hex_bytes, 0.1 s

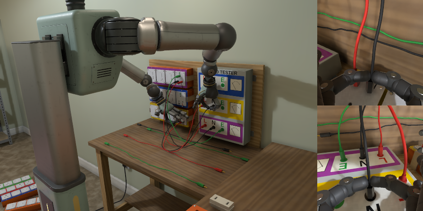R 240 424 1332, 5 95 30, -74 -17 66, 1, tips 0 -11 128, 23 81 144, 0 7 130, -23 81 144. L 70 550 1493, 52 84 -17, -59 49 64, 0, tips 0 11 128, 23 -83 143, 0 -7 130, -23 -88 141. Base. Camera 626, -2 28 96, 100 6 0

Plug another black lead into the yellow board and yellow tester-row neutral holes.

7DB8017FD800800800FFF80080F7F98008008008007EC7F28008008007E08018057FE7FD7F8FFF80080080080081980D80080E7F980081680B800800800
